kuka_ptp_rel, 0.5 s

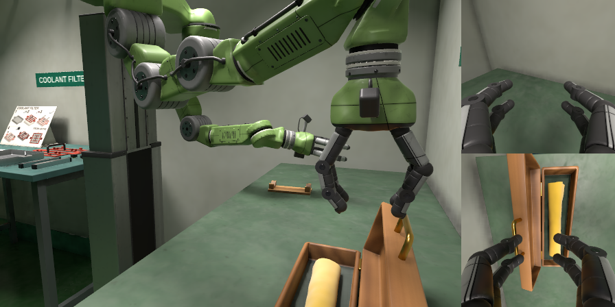R joints 28 42 47 20 130 136 -75, 604 -473 185, 4 0 -100, -100 8 -4, 48, tips 18 -32 147, 18 32 146, -18 32 146, -18 -32 146. L joints -23 -48 66 78 100 52 -36, 563 169 148, 93 31 -21, 32 -95 0, 80, tips 18 48 147, 18 -48 147, -18 -48 147, -18 48 147. Torso joints 728. Base. Camera 566 -895 311, -32 93 -17, 95 33 0

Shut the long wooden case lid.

R: PTP_REL {A1 -1.17, A2 13.19, A3 -14.74, A4 -3.12, A5 2.55, A6 -5.03, A7 4.27}
R: GRIP(49.1)
L: PTP_REL {A1 -0.09, A2 -0.25, A3 0.01, A4 0.27, A5 -0.12, A6 0.08, A7 0.07}
L: GRIP(80.3)
